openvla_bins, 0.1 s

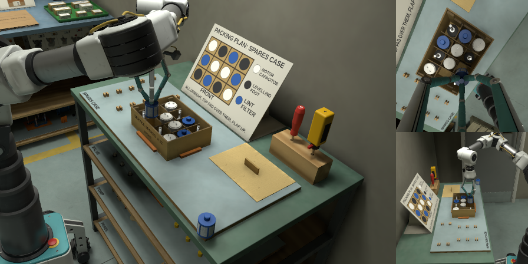R -147 -104 1193, -7 81 58, -80 30 -51, 11, tips 0 -12 199, 9 6 198, -11 6 198. Base. Camera 764, 7 -82 -57

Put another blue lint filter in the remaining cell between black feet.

127 137 134 127 129 129 0 128 128 128 128 128 128 128 128 128 128 128 128
